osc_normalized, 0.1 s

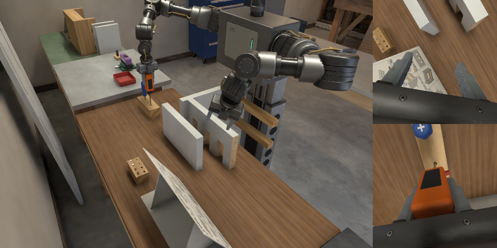R 462 -376 227, 0 0 -100, -100 1 0, 42. L 470 292 346, 0 -37 -93, -68 68 -27, 72. Base. Camera 997 930 937, -42 -69 -59, -85 52 -1

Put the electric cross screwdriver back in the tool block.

[0.000, 0.000, 0.000, 0.000, 0.000, 0.000, 0.42, 0.000, 0.000, 0.000, 0.000, 0.000, 0.000, -0.31, 0.000, 0.000, 0.000]
